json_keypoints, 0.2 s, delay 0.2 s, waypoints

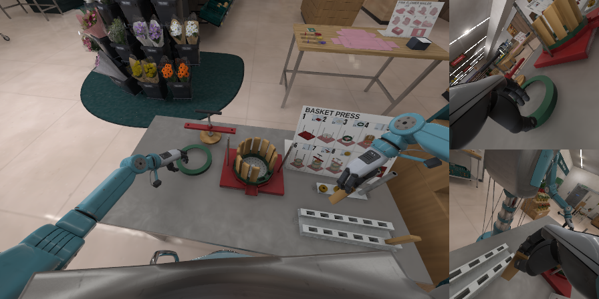R 314 -420 195, -27 -1 -96, -17 99 3, 7, tips 15 35 124, 23 57 126, 7 58 125. L 519 176 53, 17 -16 -97, -72 66 -23, 36, tips 15 -22 124, 24 -72 125, 7 -72 125. Base. Head -3 53. Camera 112 -4 695, 60 -3 -80, -5 -100 0
{"right": {"points": [346.6, -419.0, 310.3, 316.7, -433.8, 194.3, 312.2, -407.1, 195.2], "thumb": [15.1, 35.3, 124.3], "index": [23.5, 57.0, 125.6], "middle": [6.8, 57.6, 125.3]}, "left": {"points": [498.8, 194.8, 170.1, 499.1, 194.2, 46.9, 539.2, 157.7, 59.8], "thumb": [14.6, -21.6, 124.1], "index": [23.8, -72.2, 125.2], "middle": [6.5, -72.5, 125.1]}, "base": [0.0, 0.0, 0.000], "head": [-0.051, 0.923]}

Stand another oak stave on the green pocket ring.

{"right": {"points": [378.8, -360.6, 310.4, 346.6, -362.0, 194.4, 349.4, -342.2, 195.1], "thumb": [17.1, 49.2, 119.4], "index": [22.3, 49.7, 122.7], "middle": [6.2, 50.8, 122.4]}, "left": {"points": [499.4, 194.5, 169.6, 499.9, 193.8, 46.5, 539.6, 157.6, 59.3], "thumb": [14.7, -21.5, 124.1], "middle": [6.4, -72.3, 125.3]}, "base": [-0.1, 0.3, 0.000], "head": [-0.043, 0.923]}
